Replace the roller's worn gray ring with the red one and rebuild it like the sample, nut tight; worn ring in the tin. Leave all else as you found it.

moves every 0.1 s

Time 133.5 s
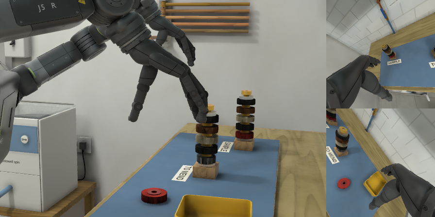C511 R500541442500600500599500515096t515488623i521606624m504606625r487607622l472604602e410509398 L505527573500600500401500485096t515512623i521394624m504394625r487393622l472396602e435515622

R499498501 L499499501
B500500495
B501500483
B502500467
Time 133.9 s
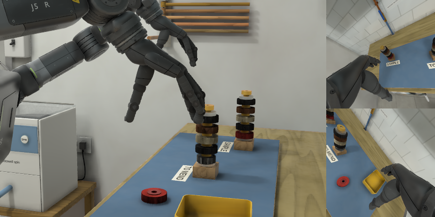C511 R498540438500600500599500511096t515488623i521606624m504606625r487607622l472604602e408509397 L507527568500600500401500489096t515512623i521394624m504394625r487393622l472396602e437515621

B503499453
B504499442
B505499435
B505499431
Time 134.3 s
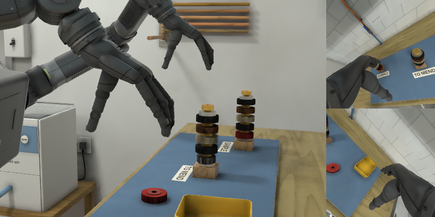C511 R483541415500600500600500493096t515488623i521606624m504606625r487607622l472604602e389509392 L516527542500600500400500507096t515512623i521394624m504394625r487393622l472396602e455515608

B504499433
B504499438
B503499448
R499499502 B503499461
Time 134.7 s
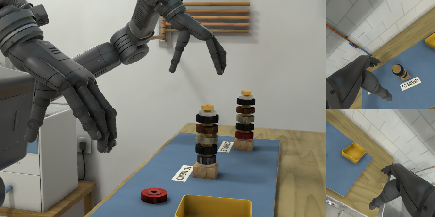C511 R464541397500600500597500475096t515488623i521606624m504606625r487607622l472604602e366509391 L519527516500600500403500524096t515512623i521394624m504394625r487393622l472396602e472515590

B502500477
hold
hold
hold
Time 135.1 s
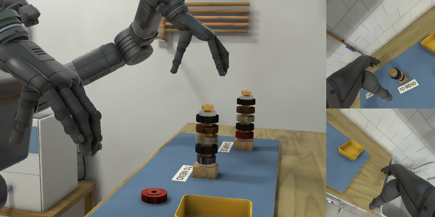C511 R461541395500600500596500473096t515488623i521606624m504606625r487607622l472604602e361509391 L519527513500600500404500527096t515512623i521394624m504394625r487393622l472396602e476515586

hold
hold
hold
hold
hold
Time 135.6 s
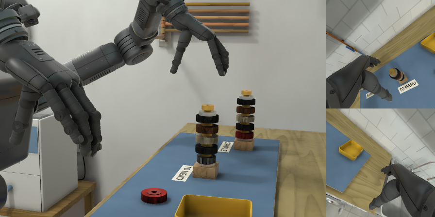C511 R461541395500600500596500473096t515488623i521606624m504606625r487607622l472604602e361509391 L519527512500600500404500527096t515512623i521394624m504394625r487393622l472396602e476515586

hold
Lr500504501
Li501500500m501500500r500524499l501512505
Li502500500m502500500r501557481l504543504
Li502500500r502559455l507562480
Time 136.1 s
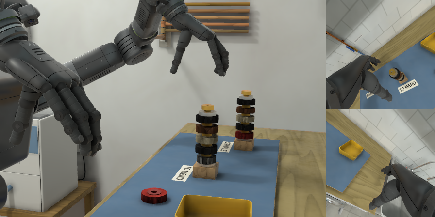C511 R461541395500600500596500473096t515488623i521606624m504606625r487607622l472604602e361509391 L519527512500600500404500527096t515512623i522395624m505394625r487424619l473413608e476515586

Lr503537450l505549456
Lr501511469l502521458
Lr501501490l500501477
Lr500500498l501500495
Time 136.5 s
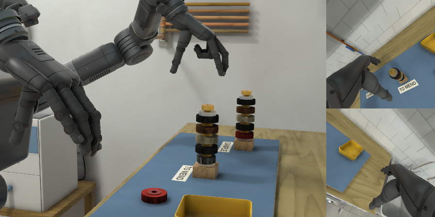C511 R461541395500600500596500473096t515488623i521606624m504606625r487607622l472604602e361509391 L519527512500600500404500527096t515512623i523394624m506394625r490461571l478462563e476515586

L500501500500501500500t500497501i501507501m500504500r500499495l501499497
L504506497500505500500t500491501i501512501m500509500
L509512493500509500500t500489501i500514500m500512500
L513519489499513500500t500489500i500512500m500512500l500500499
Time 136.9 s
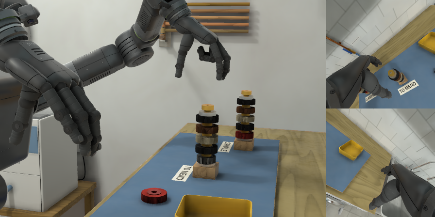C511 R461541395500600500596500473096t515488623i521606624m504606625r487607622l472604602e362509391 L521530510500600500406500534084t515504624i524407625m506402625r490460566l479461560e477517586

L514521488499514499500t500488500i500512500m500512500
L509515493500509499500t500487500i500513500m500512500
L502507498500503500500t500486500i500506500m500512500
L499503501t500490500i500505500m500506500
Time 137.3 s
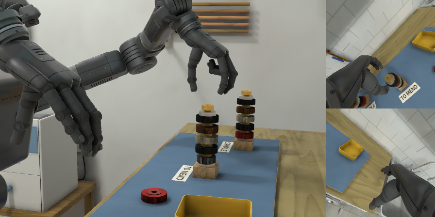C511 R462541395500600500596500473096t515488623i521606624m504606625r487607622l472604602e361509391 L526537506500600500411500546054t515489624i524421625m506418625r490460566l479461560e479522585

L499502502t500497500m500505500
Lt500498500m500503500
Lt500494499i500504499m500505499r500500499l500500499
Lt500501500i500501500m501501500r500499500l501500500
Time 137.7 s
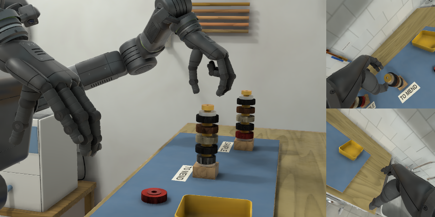C511 R461541395500600500596500473096t515488623i521606624m504606625r487607622l472604602e361509391 L526538506500600500411500546044t515483624i524424625m506423625r490460566l479461559e479523585

L499499501t499500500i500499500r500500501
Lt500501500r500500501
Li500499500
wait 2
L498498502
hold
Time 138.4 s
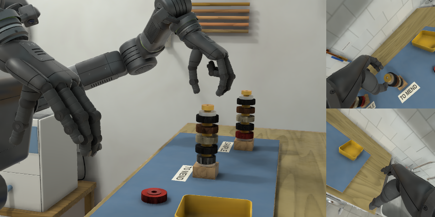C511 R461541395500600500596500473096t515488623i521606624m504606625r487607622l472604602e361509391 L525537507500600500411500546044t515482624i524423625m507423625r490460566l479461560e479523585

hold
hold
L500501502500513500500m500501500
L500503502500528500500t500492499i500504500m499504499r500500499l500500499
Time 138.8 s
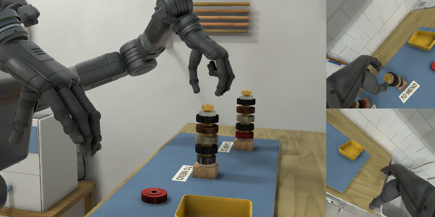C511 R461541394500600500596500473096t515488623i521606624m504606625r487607622l472604602e361509391 L525538507500600501419500558043t515482624i524424625m507424625r490460566l479461560e479524586

L500506503499539500500t500499500i500502500m500502500l499500500
L500506503499545500500t500492499i499504500m500504499l500500499e505516500
L500506502500548500500t500503501i500499501m500499501l500500501e506512489
L499506501500548499500i500499500
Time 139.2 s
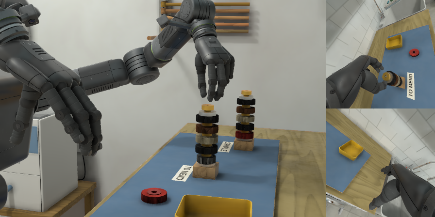C511 R461541395500600500596500473096t515488623i521606624m504606625r487607622l472604602e361509391 L526541507500600500473500596037t515478624i523426626m506426625r490460566l479461560e481531585

L499506501499547499500r500500501
L499506502500540500500
L499508502500525500500
L499510501500510499500
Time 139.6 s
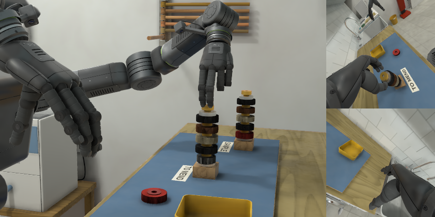C511 R461541394500600500596500473096t515488623i521606624m504606625r487607622l472604602e361509391 L526545507499600500521501598040t515481625i524425625m506425626r490460566l479461560e484533574

L499507502
L499503502
L500501501500500500500
L500501501
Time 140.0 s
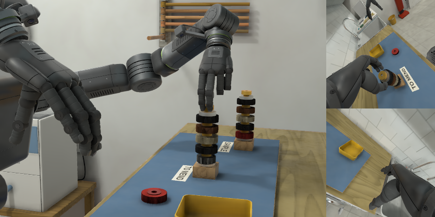C511 R461541395500600500596500473096t515488623i521606624m504606625r487607622l472604602e361509391 L526546507500600500522500598040t515481625i524425625m506425626r490460566l479461560e484535575

hold
hold
hold
L498499501t500493500i500505500m500507500
L498499501500499500500t500488500i500511500m500512500
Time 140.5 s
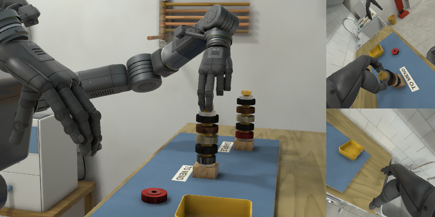C511 R461541395500600500596500473096t515488623i521606624m504606625r487607622l472604602e361509391 L525547507500600500522500598034t515477625i524428625m506429626r490460566l479461560e484535575

Lt500488500i500511500m500512499
L499499501500498500500t500495500i500505500m500503499
L499499501500498500500t500499499i500500499m500502499
L499499501500498500500t501484495i499506498m500509497r500500498l500500498
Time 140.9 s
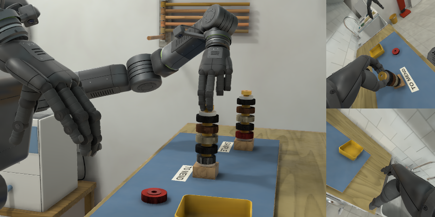C511 R461541395500600500596500473096t515488623i521606624m504606625r487607622l472604602e361509391 L525547507500600500519500598024t515473625i524434625m506434626r490460566l479461560e484535575

L499499502500497500500t503470489i498514496m499516494r500500497l501500497
L499499502499495500500t505461482i497518494m499521490r500500497
L499499502499489500500t504463483r500500497l501499497
L499499501500483500500t505463483i498518494m499521490r500500497e498500515
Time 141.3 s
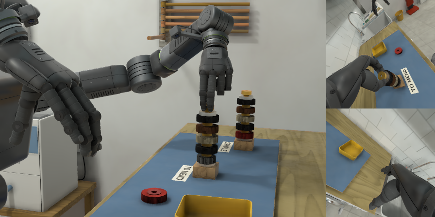C511 R461541395500600500596500473096t515488623i521606624m504606625r487607622l472604602e361509391 L525547507500600500507501600019t515470624i523436625m507434626r490460562l479460556e484536578

L499498501500477500500r500500497l500500498
L499499502500471500500m498522490r500500497l500500498
L499499502500468500500t505464483i496516494m498521490l500500498
L499499501500466500500t505467485i496514495m498520491r500499497l500499498e495491515
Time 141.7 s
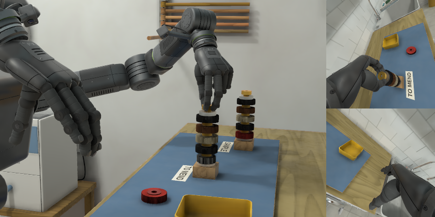C511 R461541395500600500596500473096t515488623i521606624m504606625r487607622l472604602e361509391 L525547507500600500464500593019t515470624i524437625m507435626r490460559l479460554e482536587

L499499501500458500500t505469487i497513495m499519492l500499498
L499499501500451500500m499518492l500499498
L499499501500446500500i498514495r500499499
L499499501500443500500e498475481
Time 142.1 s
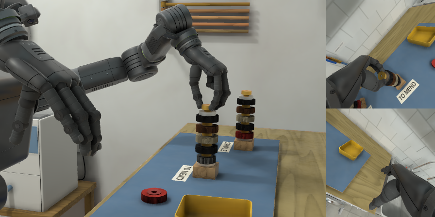C511 R461541395500600500596500473096t515488623i521606624m504606625r487607622l472604602e361509391 L525547507500600500410500544019t515470624i524437625m506435626r490459557l478459552e480529589

L500499501499441500500
L500499500499441500500t504468487i497515495m499519492r499499499l500499499
L499500500500441501500e493469452
L499500500500442501500e483456446
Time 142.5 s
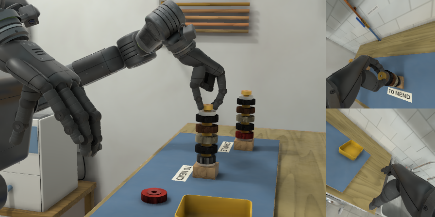C511 R461541395500600500596500473096t515488623i521606624m504606625r487607622l472604602e362509391 L525547507500600500409500458019t515470624i523437625m505435626r490458556l478458551e479517573

L499500501501442501500e477461441
L499499502500442500500e479477437
L499498501500460499500
hold
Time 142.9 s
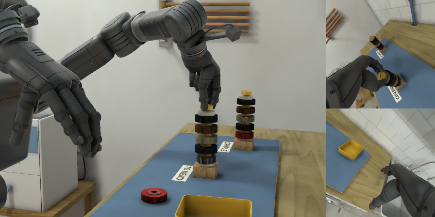C511 R461541394500600500596500473096t515488623i521606624m504606625r487607622l472604602e362509391 L525546506500600500456500410019t515470624i523437625m505435626r490458556l478458551e471507550

hold
L499499503499500500500t503469487i498514495m500518492r500499500
hold
hold
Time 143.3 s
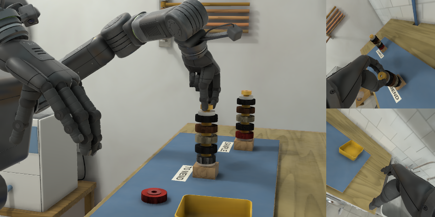C511 R461541395500600500596500473096t515488623i521606624m504606625r487607622l472604602e361509391 L525546507500600499457500410019t515470624i523437625m505435626r490457556l478458551e471507550

L499499500500501500500t502474490i499512496m500515493
L499499501500502500500t501489497i500505499m500507498
L499499502500504500500t500501500i500499500m500499500
L499499502500507500500
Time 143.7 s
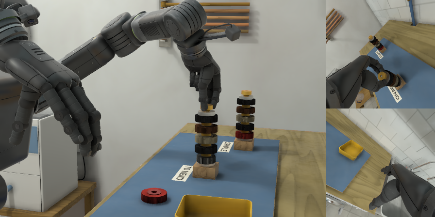C511 R461541395500600500596500473096t515488623i521606624m504606625r487607622l472604602e361509391 L525546507500600500453500412023t516473625i523435625m505434626r490457556l478458551e471507551

L499499502500514500500t500501500i499498500m500498500
L500499502500524500500t500501500i500498500m500498500
L500499502500539500500t499504500i500496500m500496500e500492538
L499499502500551500500t499506499i500494500m501494499r500500503l500501501
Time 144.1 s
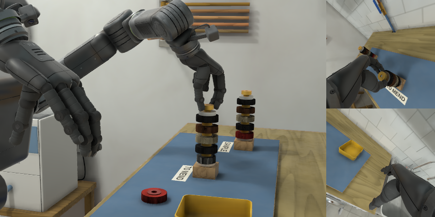C511 R461541394500600500596500473096t515488623i521606624m504606625r487607622l472604602e361509391 L525547507500600500418500442029t516475625i523432625m505431626r490457556l478458551e471504562

L498499502499557500500i500495500m501496499r500501504l501502505e501503557
L498499501499559500500t500502500m501499499r500502507l500502504
L499498501499559500500i501500500l501502506
L500499501499558500500r500500503e505525540
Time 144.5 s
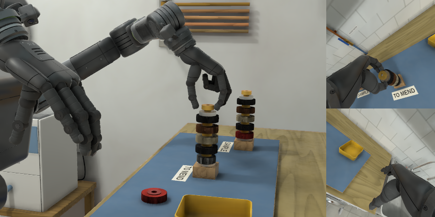C511 R461541395500600500596500473096t515488623i521606624m504606625r487607622l472604602e362509391 L525546507500600500404499526035t515479624i524428625m506428625r490459563l478461557e473509585

L500499502499556500500t500499500r500500502l501500504
L499499502499552500500r500500502l500500502
L500499501499552500500e516538503
L501499501500552500500r500501501e519541487
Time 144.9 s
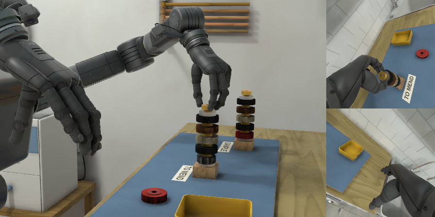C511 R461540395500600500596500473096t515488623i521606624m504606625r487607622l472604602e361509391 L525546507500600500452500588035t515478624i524429625m506428625r490459565l478461560e477522592

L501500502500554500500
L500501502500554500500
L499499501499546500500
L498499500499525500500
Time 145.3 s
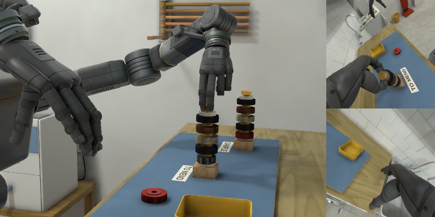C511 R462541395500600500596500473096t515488623i521606624m504606625r487607622l472604602e361509391 L525546507499600499520501598034t515478624i524429625m506428625r490460566l478461560e483531579

hold
hold
hold
hold
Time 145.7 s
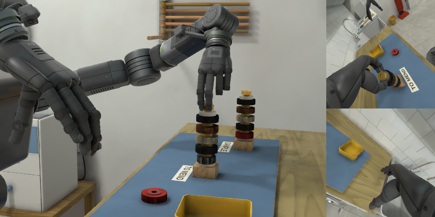C511 R461541395500600500596500473096t515488623i521606624m504606625r487607622l472604602e361509391 L525546507500600499522501597034t515478624i524429625m506428625r490460566l478461560e483531577

L500500501
L500500501
hold
hold
L500499501500499499500t500498500i500502500m500502500
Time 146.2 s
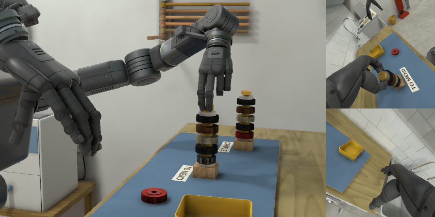C511 R461541395500600500596500473096t515488623i521606624m504606625r487607622l472604602e361509391 L525547507500600500522501598034t515478624i524429625m506428625r490460566l478461560e483531577

L500499501500498499500t500495500i500505500m500504500
L499499502500497500500m500504500
L499499502500497500500t500496500i500505500m500504500
L499499502500497500500t500496500i500505500m500504500
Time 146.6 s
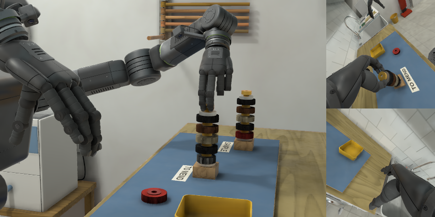C511 R461541395500600500596500473096t515488623i521606624m504606625r487607622l472604602e361509391 L526547507500600500518500598025t515474624i524434626m506433625r490460566l478461560e483531578

L499499501500495500500t500501500i500502500m500504500
L499499501500487500500t500495499i499502499m500501499
L499499502500478500500t501484496i498507498m500505498r500500498l501499498
L499499502500464500500t503474491i498511496m500509496r500500497
